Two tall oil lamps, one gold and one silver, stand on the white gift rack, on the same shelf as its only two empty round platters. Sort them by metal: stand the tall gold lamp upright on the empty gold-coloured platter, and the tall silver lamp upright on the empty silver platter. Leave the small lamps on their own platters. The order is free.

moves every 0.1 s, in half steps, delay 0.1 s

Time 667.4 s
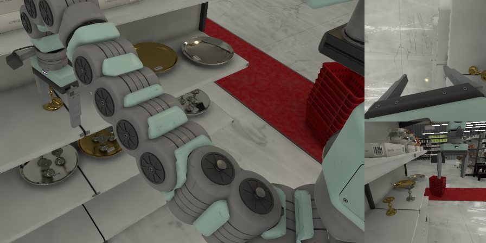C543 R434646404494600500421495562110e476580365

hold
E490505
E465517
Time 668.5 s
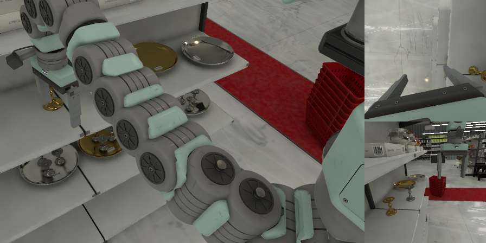C543 R434647404494600499421495562110e476580365

hold
hold
hold
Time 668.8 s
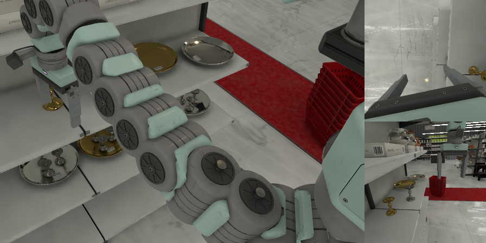C543 R434647404494600499421495562110e476580365

hold
R500510500498504503467
R499522502494508508500
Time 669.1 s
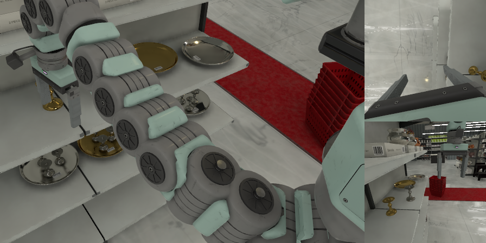C543 R434647404493600499422495562110e476581365

R500538500490514515500
R500548500488520518500
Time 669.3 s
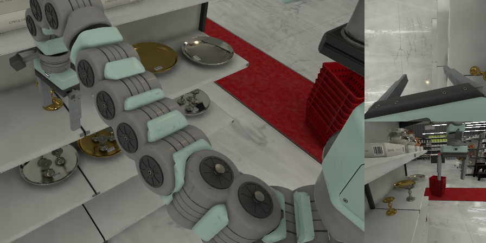C543 R434651404488599496425494566107e478584366

R504556498485524521500
R505556496484526523500e540562498
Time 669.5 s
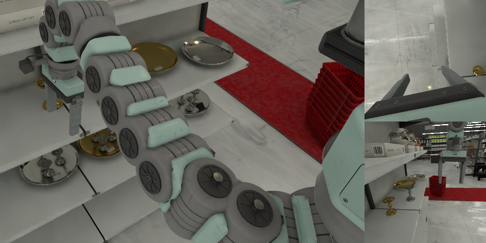C543 R434657403480598492432492573089e482588366

R509558494485526521500
R511552498488526521500
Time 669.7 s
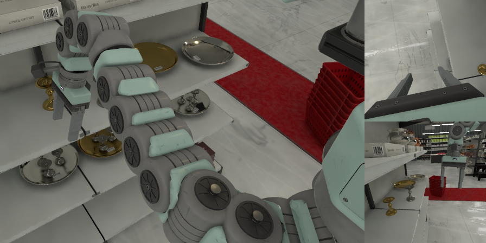C543 R435663403471595489440491580077e486595366

R505526513492524519500
R501504523497518512500
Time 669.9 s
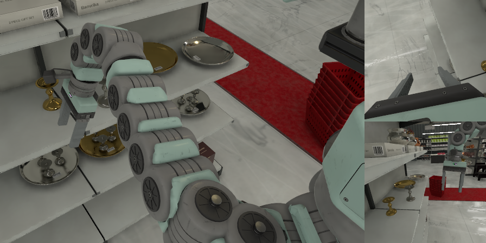C543 R436667404463592488448491585077e490597365

R498498511500508507500
R505514479499498502500
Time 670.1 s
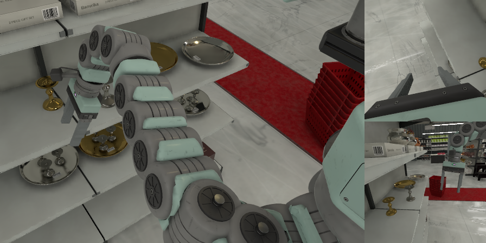C543 R436667406460591489452490587077e492598366

R510522471498496499500
R508516484499500502500e575634561
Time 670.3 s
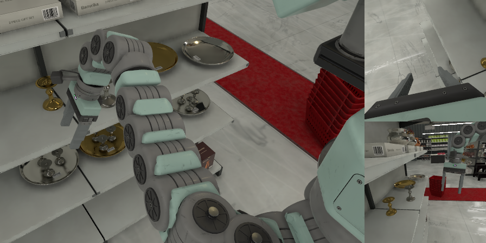C543 R436668403461591488451491587077e493607365

R507516490498502503500e580604564
R511534476e573588552
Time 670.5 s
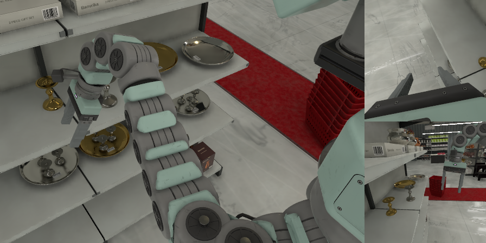C543 R436665405459591490453488588077e498613370

R515550467493498500500e558576535
R512534479493500503500e541548521
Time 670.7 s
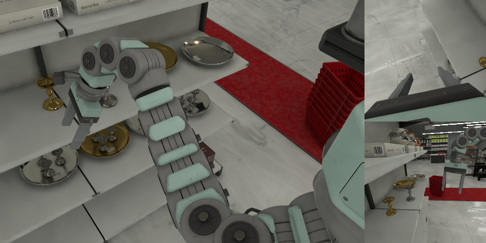C543 R438671401460591488453490588077e504622374

R502510494495504507500e529524515
R505510496497504505500e525520512
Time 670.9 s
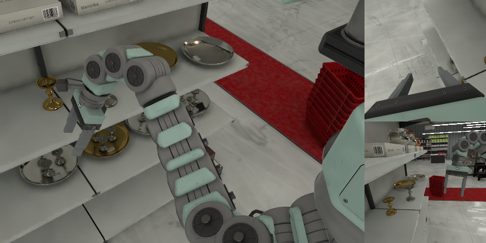C543 R438672401458590488454490588077e507625375

R509516494497506505500e538530519
R516524491495512511500e569548527
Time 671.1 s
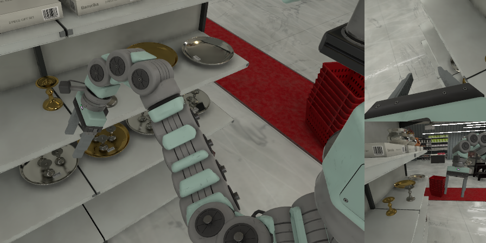C543 R439673400456589488456490589077e511627377

R527538482491518513500e596562529
R536544472490520515500e612566528
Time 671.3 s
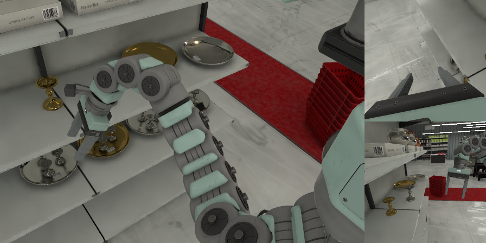C543 R441677398451587489462491592077e520634380

R545546463490524518500e630566519
R556552453490526518500e639560503
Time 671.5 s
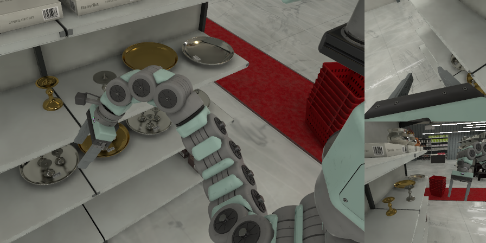C543 R446682395445583491471491595077e533640382

R563554446490526518500
R565552447490526518500e622566477
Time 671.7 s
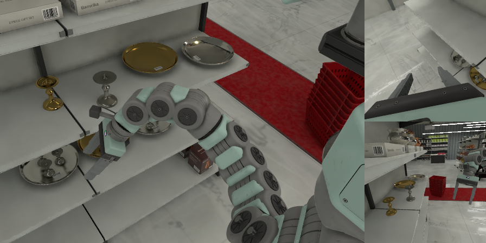C543 R452687389440580495481492598077e547645381

R567552444490526518500e612584463
R568552442490526518500e603600442
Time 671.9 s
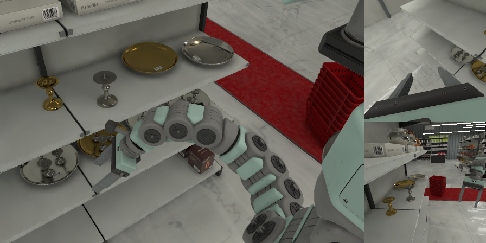C543 R459693383435576499491494599077e559653377

R562544448492524516500e576614421
R551536460493520514500e549612410
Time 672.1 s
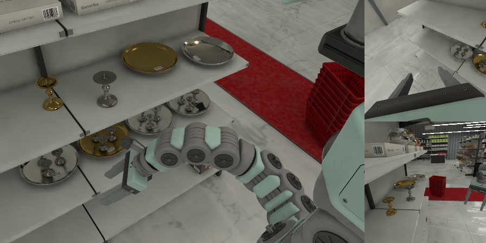C543 R466698377431572503501497600077e568665369

R536522476495514511500e530582424
R525516485495510507500e518546449
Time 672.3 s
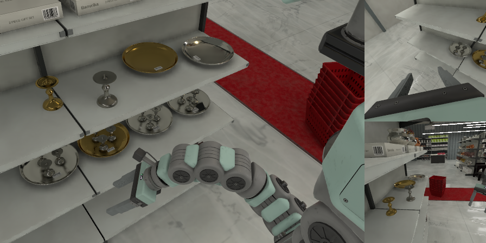C543 R470701374428569506507499600077e572674360

R511506495e509520477
R504504498
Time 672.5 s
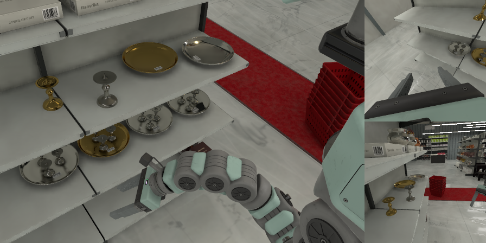C543 R472702373427568507509500600077e573676357

hold
hold
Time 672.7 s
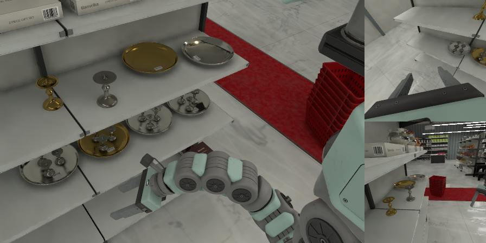C543 R472702374427569506509500600077e573677357

hold
B503498500
B509493500
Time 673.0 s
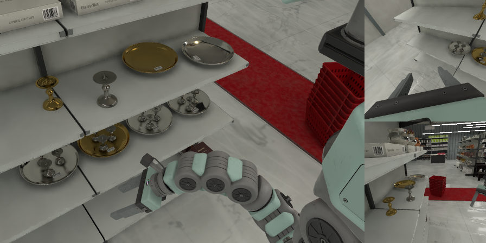C543 R472702374427569506509500600077e573677358

B517487500
B524481500
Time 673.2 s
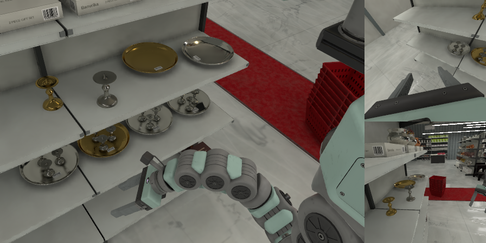C543 R472702378428569506509500600077e573677362

B531476500
B537471500
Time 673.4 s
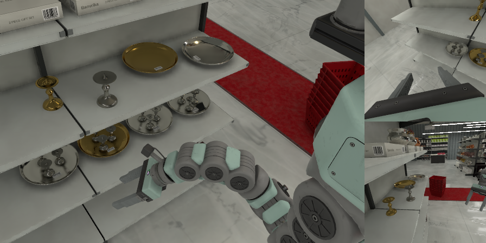C543 R472702386428569506509500600077e573677370

B542468500
B546465500
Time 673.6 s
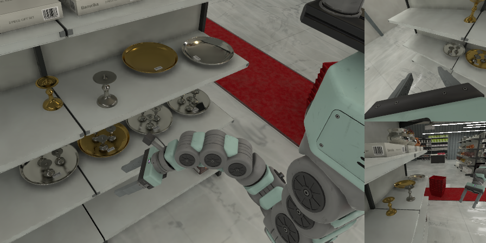C543 R472702398428569507509500600077e573677382

B549462500
B551459500
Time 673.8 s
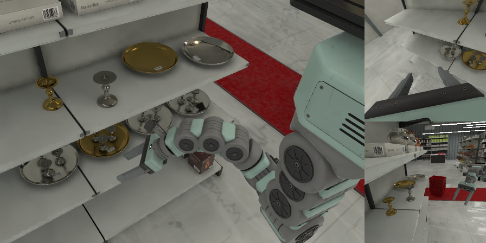C543 R471702412427569506509500600077e573677395

B553458500
B554458500
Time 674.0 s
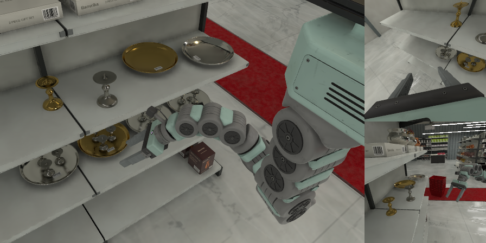C543 R472702427428569506509500600077e573677410

B554459500
B552460500
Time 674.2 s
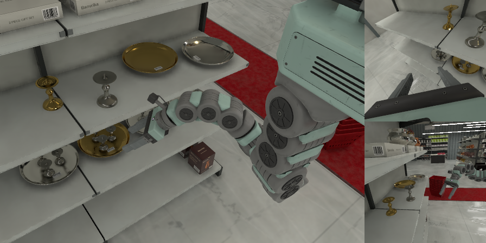C543 R471702442428569506509500600077e572677425

B550461500
B547464500
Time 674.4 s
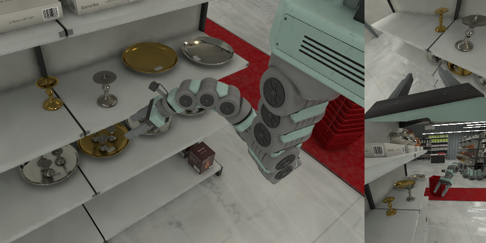C543 R471702456427569506509500600077e572677440

B542467500
B537471500
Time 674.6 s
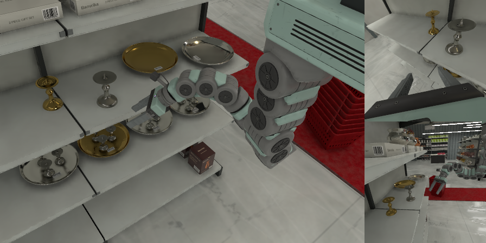C543 R471702468427569506509500600077e572677452

B532476500
B525481500
